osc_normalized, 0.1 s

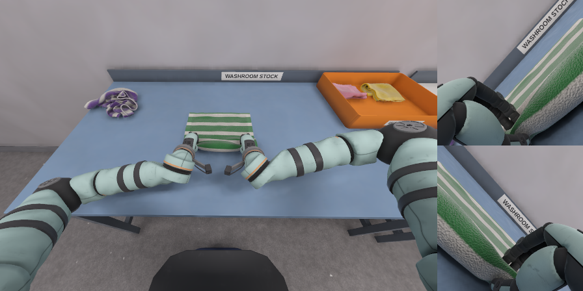R 529 -94 827, 44 -1 -90, 90 -2 44, 14, tips 13 25 104, 18 52 106, 4 52 105. L 535 89 828, 44 -1 -90, -90 2 -44, 14, tips 13 -25 104, 17 -50 105, 3 -51 105. Base. Head 0 40. Camera 190 0 1279, 61 0 -80, 0 -100 0

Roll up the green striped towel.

[0.010, 0.000, 0.013, 0.000, 0.072, -0.001, 0.75, 0.000, 0.000, 0.000, 0.000, 0.000, 0.000, 0.000, 0.000, 0.000, 0.009, 0.000, 0.013, 0.000, 0.073, 0.000, 0.74, 0.000, 0.000, 0.000, 0.000, 0.000, 0.000, 0.000, 0.000, 0.000, 0.000, 0.000, 0.000, 0.000, 0.000]
